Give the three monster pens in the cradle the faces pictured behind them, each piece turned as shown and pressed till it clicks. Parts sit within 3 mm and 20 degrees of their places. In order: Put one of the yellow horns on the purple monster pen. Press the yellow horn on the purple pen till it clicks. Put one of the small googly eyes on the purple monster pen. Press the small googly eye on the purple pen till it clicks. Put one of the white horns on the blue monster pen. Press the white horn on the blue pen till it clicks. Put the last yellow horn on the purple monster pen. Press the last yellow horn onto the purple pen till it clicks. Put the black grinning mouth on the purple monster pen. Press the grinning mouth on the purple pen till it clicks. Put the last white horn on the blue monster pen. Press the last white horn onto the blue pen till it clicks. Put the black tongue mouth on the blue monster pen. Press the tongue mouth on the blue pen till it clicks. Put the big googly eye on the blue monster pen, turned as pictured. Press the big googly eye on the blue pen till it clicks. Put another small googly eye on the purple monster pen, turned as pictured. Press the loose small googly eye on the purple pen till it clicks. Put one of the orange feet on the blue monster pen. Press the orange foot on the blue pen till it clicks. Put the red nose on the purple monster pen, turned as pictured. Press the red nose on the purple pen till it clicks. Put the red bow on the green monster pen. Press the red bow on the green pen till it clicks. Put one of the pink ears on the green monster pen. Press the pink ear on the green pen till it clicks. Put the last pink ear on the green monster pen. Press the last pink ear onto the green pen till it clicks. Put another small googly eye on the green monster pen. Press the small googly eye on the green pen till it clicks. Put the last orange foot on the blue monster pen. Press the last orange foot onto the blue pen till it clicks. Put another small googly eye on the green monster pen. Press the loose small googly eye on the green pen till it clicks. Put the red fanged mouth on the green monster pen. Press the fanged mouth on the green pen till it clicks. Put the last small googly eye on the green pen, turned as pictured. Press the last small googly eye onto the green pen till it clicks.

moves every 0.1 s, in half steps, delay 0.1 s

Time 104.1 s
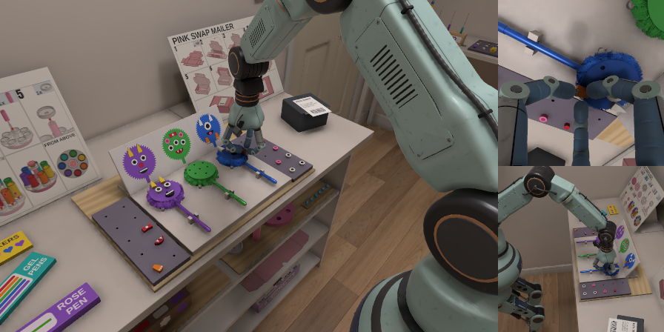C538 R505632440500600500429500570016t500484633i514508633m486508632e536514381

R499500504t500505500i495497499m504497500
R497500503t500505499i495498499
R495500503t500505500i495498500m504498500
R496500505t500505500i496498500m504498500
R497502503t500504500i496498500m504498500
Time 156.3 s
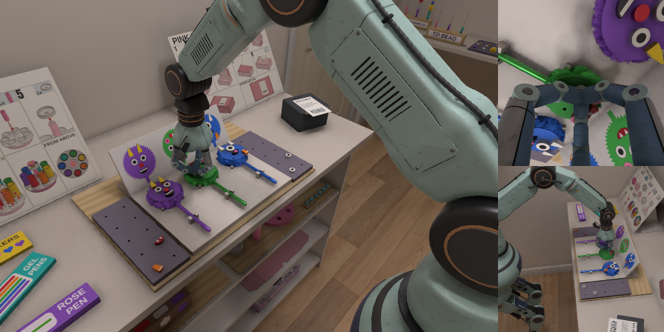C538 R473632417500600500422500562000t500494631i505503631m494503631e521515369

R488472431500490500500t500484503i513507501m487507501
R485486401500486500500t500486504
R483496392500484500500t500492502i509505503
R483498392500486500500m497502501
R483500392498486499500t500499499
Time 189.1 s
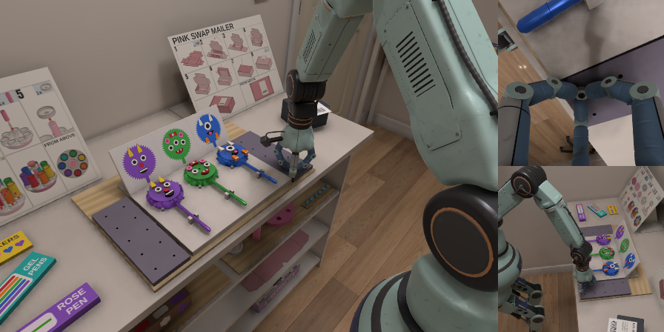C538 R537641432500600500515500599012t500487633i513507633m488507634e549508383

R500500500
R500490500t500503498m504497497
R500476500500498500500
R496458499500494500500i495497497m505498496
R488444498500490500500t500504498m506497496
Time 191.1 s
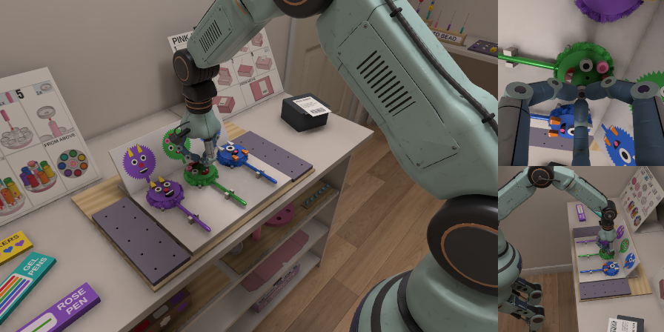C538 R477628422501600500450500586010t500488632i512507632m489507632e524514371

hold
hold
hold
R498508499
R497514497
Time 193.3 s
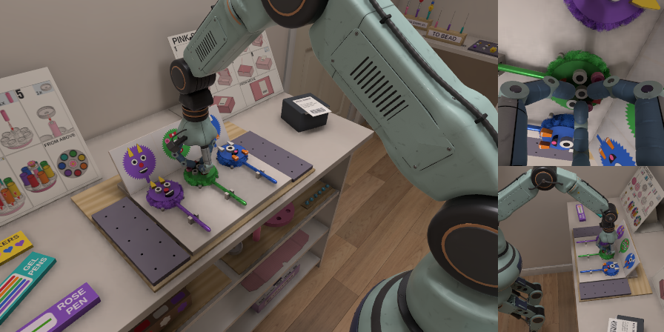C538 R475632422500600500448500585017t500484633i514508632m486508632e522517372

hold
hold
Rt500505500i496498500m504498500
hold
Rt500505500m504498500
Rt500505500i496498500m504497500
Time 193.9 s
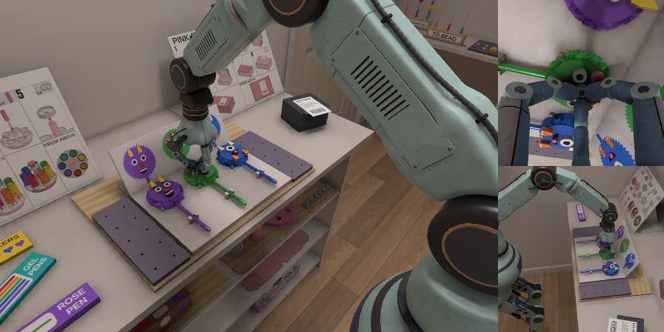C538 R475632422500600500448500585009t500488633i511507632m489507632e522516372

Rt500504500i496498500m504497500
Rt500505500m504497500
Rt500505500i496498500m504498500
Rt500504500i496498500m504498500
Ri496497500
R499500502t500504497i497497497m505497496
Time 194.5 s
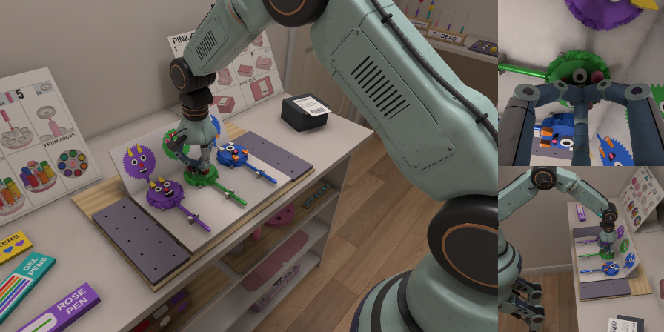C538 R475632422500600500448500585000t500494634i507505633m493505634e522516372

Ri496497497
Rt500505497m505497496
R500504500t500511492i488492490m514491489
R500508500t500518485i480488479m522487478
R500514500t500521481i476486473m526484471
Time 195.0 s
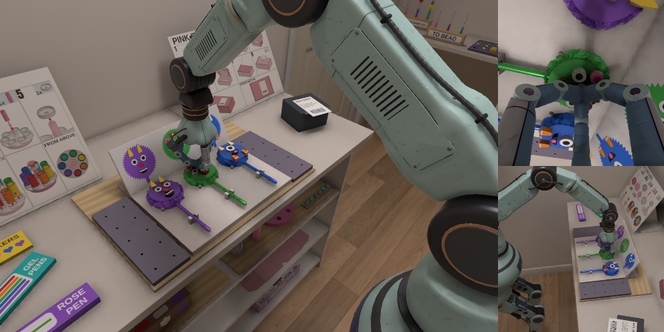C538 R475632422500600500448500585000t500495633i506504633m494504634e522517372

R500516500m524485473
R501520498t500519484i477486475
R501526498m524485474
R501526498
hold
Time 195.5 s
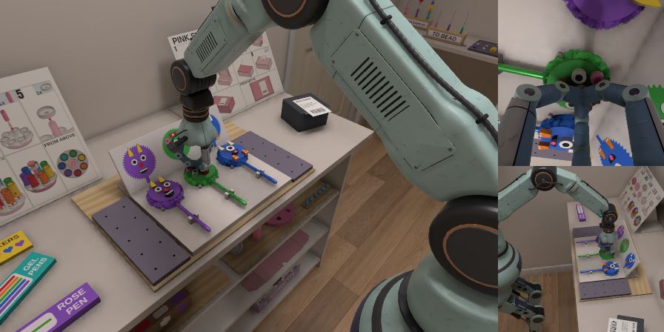C538 R475633423499600501448499585000t500496632i506504632m495504632e522517372

Ri477486476m524485475
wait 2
R499488497t500515487i481488480m520487479
R501448498t500499496i496497492m505496492
R506408495t500479501i516508500m484508500
R517394484t500474503i523513502m477513502
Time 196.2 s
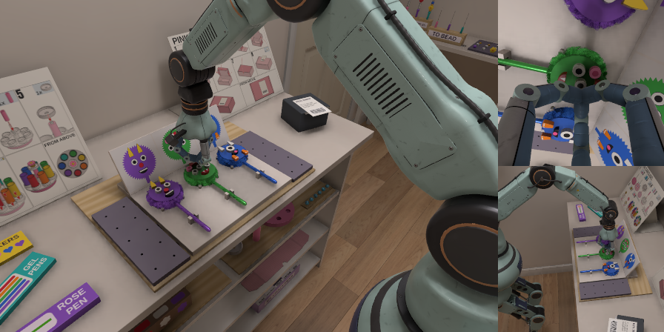C538 R475626422500600500448500585000t500493631i506504630m494504631e523515371

R536412465t500476504
R555440446
R569468433i505503501
R575488427
R568498435
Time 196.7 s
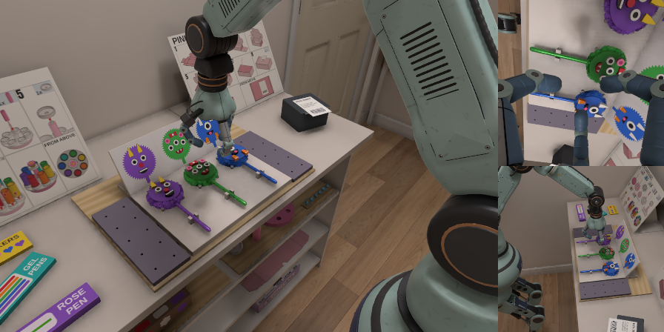C538 R490609407499600501448499585050t500467634i528516634m472516634e537494356

R553500451
R529502473
hold
hold
hold
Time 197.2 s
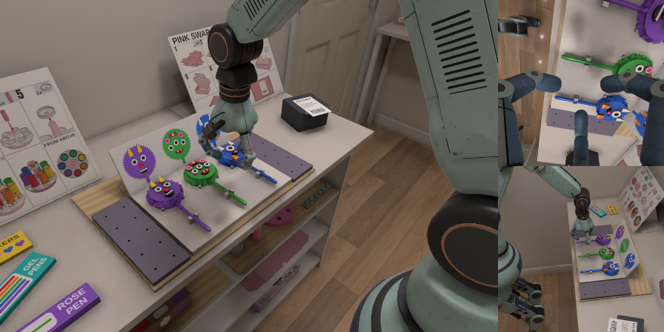C538 R498609401500600500448499585050t500467634i528517634m472517634e542489352

hold
hold
R500500500
hold
hold
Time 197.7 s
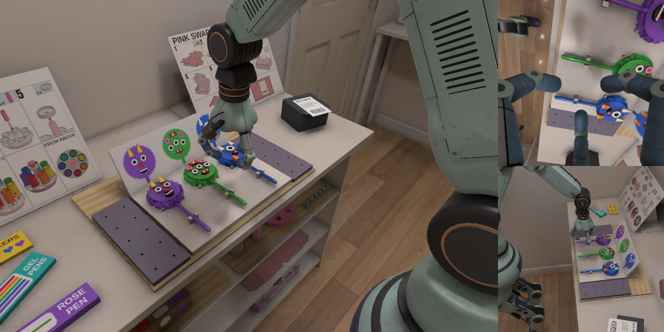C538 R498609401500600500448500585050t500467634i528517634m472517634e541490352

hold
hold
hold
hold
hold
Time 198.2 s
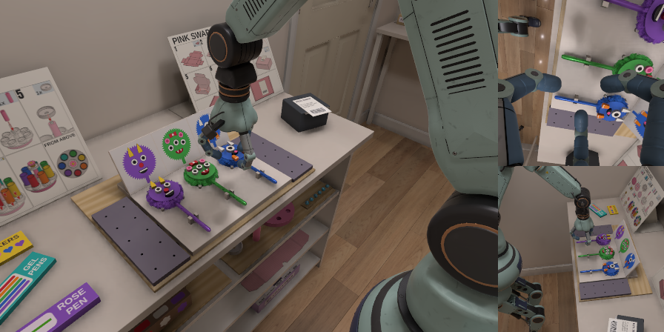C538 R498609401500600500448500585050t500467634i528517634m472517634e542490352

done
